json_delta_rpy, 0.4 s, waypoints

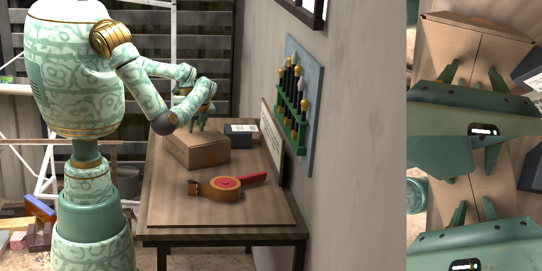R 413 -154 931, 6 37 -93, 99 -14 1, 38. L 423 -90 930, -3 -21 -98, 99 -14 0, 69. Base. Camera -629 -1765 1693, 51 77 -38, 84 -55 2

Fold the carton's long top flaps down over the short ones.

{"right": {"position": {"x": -1.0, "y": -0.8, "z": 3.7}, "rotation": {"roll": -0.3, "pitch": 0.5, "yaw": -1.7}, "grip": 0.33}, "left": {"position": {"x": -0.5, "y": -1.1, "z": -5.4}, "rotation": {"roll": -0.1, "pitch": 0.2, "yaw": 0.0}}, "base": {"forward": 0.0, "left": -0.1, "turn_left": 0.0}}
